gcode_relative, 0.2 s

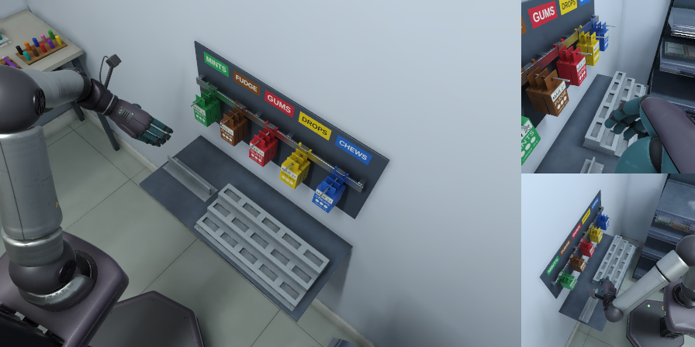R 515 49 364, 53 -14 -84, -26 -97 0, 67, tips 15 6 124, 20 88 125, 4 88 125, -13 88 122, -28 90 109. Base. Camera 6 -471 1144, 52 20 -83, 42 -91 4

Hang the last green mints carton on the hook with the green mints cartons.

G91 G1 X-9.1 Y2.4 Z1.5 A0.0 B0.0 C0.0 S67.2
